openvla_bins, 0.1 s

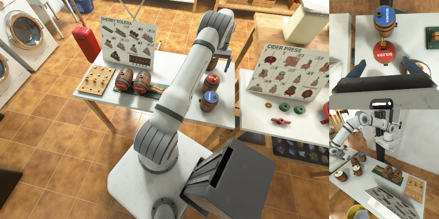R 313 -248 893, -6 81 59, -99 -13 7, 108. Base. Head -55 61. Camera 833, 0 -49 -87

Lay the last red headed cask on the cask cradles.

128 131 132 128 128 127 251 128 128 128 128 128
